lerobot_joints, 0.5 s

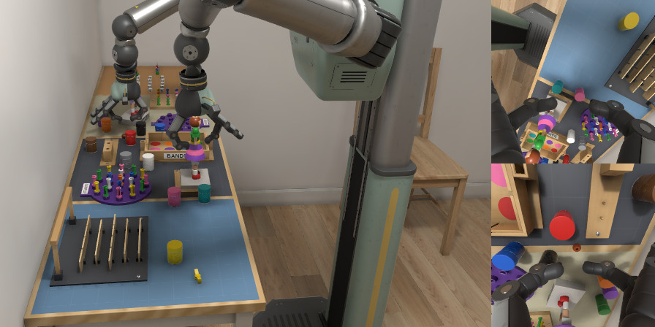R joints 93 47 -120 78 -65 -1 117, 582 -420 66, 4 -13 -99, 100 9 3, 23, tips 0 -21 129, 23 102 130, 0 19 130, -23 103 129. L joints 114 26 -115 126 -65 12 30, 390 88 203, -6 -2 -100, 92 38 -6, 39, tips 0 29 129, 23 -103 129, 0 -28 130, -23 -102 129. Torso joints 786. Base. Camera 479 1218 723, -16 -88 -44, -99 16 5
{"right_j1.pos": 92.8, "right_j2.pos": 47.0, "right_j3.pos": -119.7, "right_j4.pos": 78.0, "right_j5.pos": -65.0, "right_j6.pos": -0.7, "right_j7.pos": 117.3, "right_grip.pos": 18, "right_thumb_x.pos": 0.0, "right_thumb_y.pos": -21.1, "right_thumb_z.pos": 129.0, "right_index_x.pos": 23.0, "right_index_y.pos": 101.9, "right_index_z.pos": 129.9, "right_middle_x.pos": 0.0, "right_middle_y.pos": 19.4, "right_middle_z.pos": 130.5, "right_ring_x.pos": -23.0, "right_ring_y.pos": 102.8, "right_ring_z.pos": 129.1, "left_j1.pos": 113.6, "left_j2.pos": 25.5, "left_j3.pos": -114.6, "left_j4.pos": 125.9, "left_j5.pos": -64.9, "left_j6.pos": 12.5, "left_j7.pos": 30.1, "left_grip.pos": 31, "left_thumb_x.pos": 0.0, "left_thumb_y.pos": 29.1, "left_thumb_z.pos": 128.7, "left_index_x.pos": 23.0, "left_index_y.pos": -102.6, "left_index_z.pos": 129.2, "left_middle_x.pos": 0.0, "left_middle_y.pos": -27.6, "left_middle_z.pos": 130.4, "left_ring_x.pos": -23.0, "left_ring_y.pos": -102.4, "left_ring_z.pos": 129.3, "t1.pos": 785.8, "forward.pos": 0.0, "left.pos": 0.0, "turn_left.pos": 0.0}

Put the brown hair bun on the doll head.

{"right_j1.pos": 88.8, "right_j2.pos": 43.9, "right_j3.pos": -117.7, "right_j4.pos": 70.6, "right_j5.pos": -65.9, "right_j6.pos": -0.8, "right_j7.pos": 127.7, "right_grip.pos": 18, "right_thumb_x.pos": 0.0, "right_thumb_y.pos": -21.0, "right_thumb_z.pos": 129.0, "right_index_x.pos": 23.0, "right_index_y.pos": 103.3, "right_index_z.pos": 129.3, "right_middle_x.pos": 0.0, "right_middle_y.pos": 19.2, "right_middle_z.pos": 130.2, "right_ring_x.pos": -23.0, "right_ring_y.pos": 102.8, "right_ring_z.pos": 129.3, "left_j1.pos": 110.9, "left_j2.pos": 45.5, "left_j3.pos": -126.0, "left_j4.pos": 127.8, "left_j5.pos": -64.8, "left_j6.pos": 1.8, "left_j7.pos": 2.0, "left_grip.pos": 31, "left_thumb_x.pos": 0.0, "left_thumb_y.pos": 28.9, "left_thumb_z.pos": 128.7, "left_index_x.pos": 23.0, "left_index_y.pos": -102.7, "left_index_z.pos": 129.4, "left_middle_x.pos": 0.0, "left_middle_y.pos": -27.3, "left_middle_z.pos": 130.1, "left_ring_x.pos": -23.0, "left_ring_y.pos": -102.4, "left_ring_z.pos": 129.2, "t1.pos": 786.4, "forward.pos": 0.0, "left.pos": 0.0, "turn_left.pos": 0.0}
